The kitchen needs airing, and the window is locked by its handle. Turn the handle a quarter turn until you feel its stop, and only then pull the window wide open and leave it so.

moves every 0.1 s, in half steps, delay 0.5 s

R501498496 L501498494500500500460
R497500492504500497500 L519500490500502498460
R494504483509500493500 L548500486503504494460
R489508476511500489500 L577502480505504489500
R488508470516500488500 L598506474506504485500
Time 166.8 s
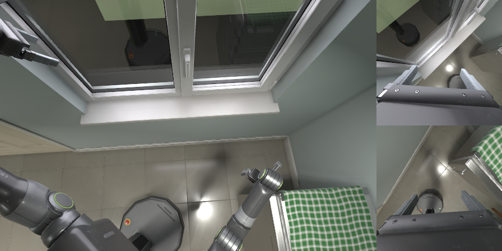C572 R575750262500600500576500434110e537721204 L390632352533590528570497429110e343612275

R486508468518500486500 L607512479505506480460
R484508468520500482500 L610516488505506476460
R482510467520500482500 L609522498507504475473
R480510465520500482500 L608526504508502473500
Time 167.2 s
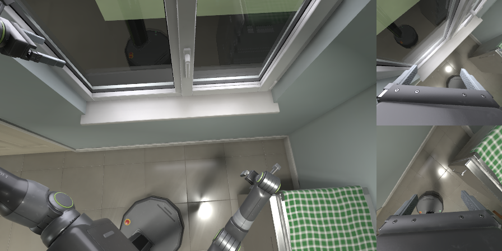C572 R574751259505600505576500434110e535726199 L400633350537588529569495427101e345609274

R480510465520500482500 L604530507510502469500
R482508465520500482500 L597534510512500467500
R484508466520500484500 L583536511514496470500
R486506468520500484500 L567534509518492472500
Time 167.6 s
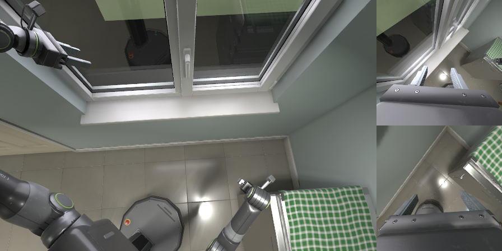C572 R571753252518596520575500434110e528738188 L424636348551580531565488425046e352603272

R488506470516500486500 L550536506520490472500
R487504476514500488500 L530534502521488474500
R490504485509500493500 L506534503520486482500
L492526499516488488500
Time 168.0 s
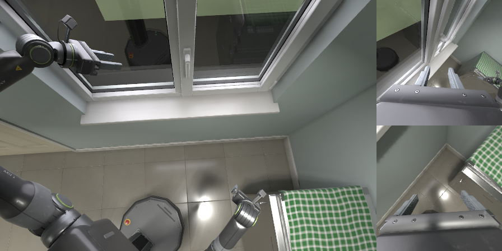C572 R567755246529590533575500434110e520745178 L443643350566567535561480424046e359600274

R501500496 L495514491512494487500
R501498496500500500500e502500500 L497510490512496487500e486516512
R500498498 L491512489512494487500
L472522482516488482500
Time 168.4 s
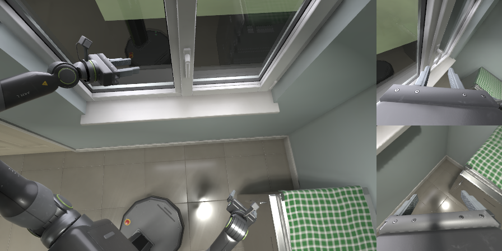C572 R564756241537582543575500434110e509752166 L453652353572546551565480426046e362601278

L458534481515484478500
L457524487510488481500
L465516490506490485500
L469512490506490487500
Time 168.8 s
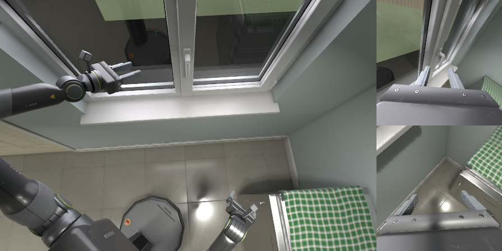C572 R564756241538582543575500434110e510753166 L453655353574536557566481427046e359605280

L475516489504490486500e440636527
L479524489500490484500e465606520
L479524493500488482500e476610515
L488522497500488486500e485664522
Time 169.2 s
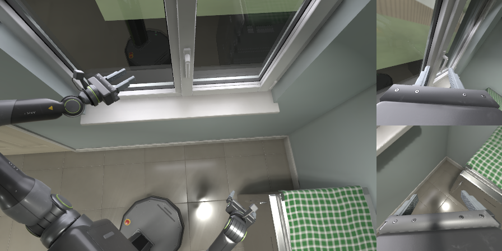C572 R564756241538582543575500434110e509752166 L446662350572520567570477432046e346620286

L500522498499490490500
L510526503497492490500
L519528506497490490500
L531530510495486491500
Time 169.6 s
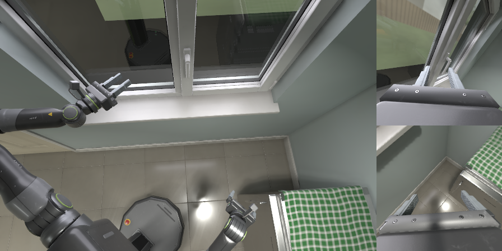C572 R564757241538582543575500434110e509752166 L441667349568511573572470438046e335644291

L543532512491486493500
L555534513489484495500
L565534514486484498500
L575536516483482504500
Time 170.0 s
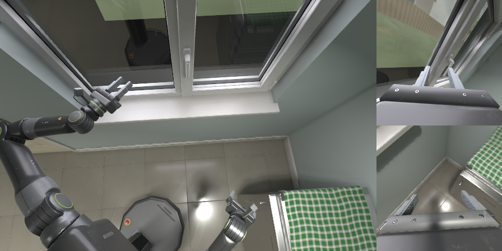C572 R564756241538582543575500434110e509752166 L442673350561506579574461445046e339689297

L585536517479480505500
L593534514477478509500
L595532512474478513500
L588528509476480513500
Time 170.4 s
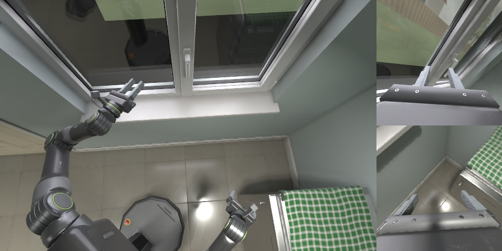C572 R564757241538582543575500434110e509752166 L452680354553509584577455456046e361716298

R499498496 L574522507480482512500
L554516505484484512500
L538510505489488511500
L522506505495492505500
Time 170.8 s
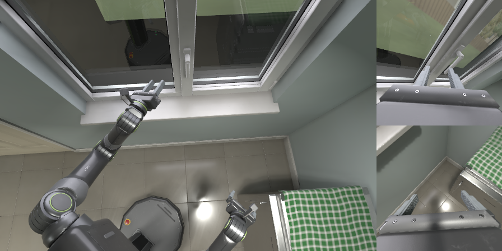C572 R564757241538582543575500434110e509752166 L471688358539526588586454476046e404732293

L508502501498496502500
hold
hold
hold
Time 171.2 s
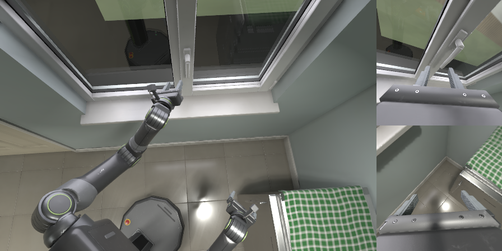C572 R564757240538582543575500434110e509752166 L487693360524542588592461493046e432727288

L496498499
hold
R498498498
hold
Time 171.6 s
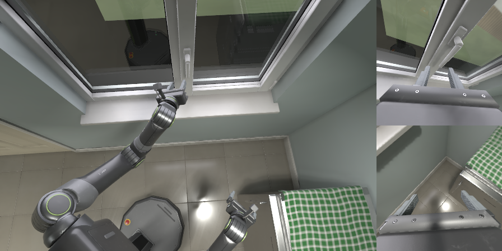C572 R564757240538582543575500434110e509752166 L489693360521544587593463497046e438725287

hold
L515498506498494504500
L532498516493486509500
L546500522490480515500
L547506526490478519500
R498498498 L537512529492478519500
L522518533492478519500
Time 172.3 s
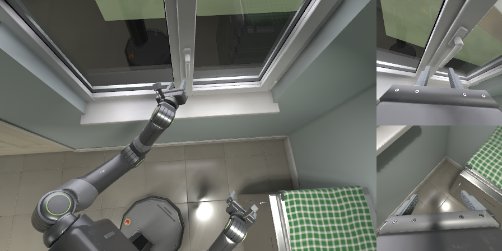C572 R564757240538582543575500434110e509752166 L489693361521544587593462497046e437725287

L506524535492476519500
L489528537492476519500
L481528536494478519500
L478526531496482518500
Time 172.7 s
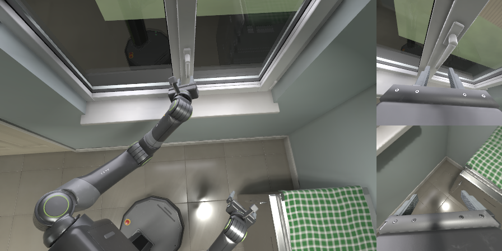C572 R564757240538582543575500434110e509752166 L498694366504551586596473512046e449714288

L481520524496488514500
L484512514497492508500
L489504505
hold
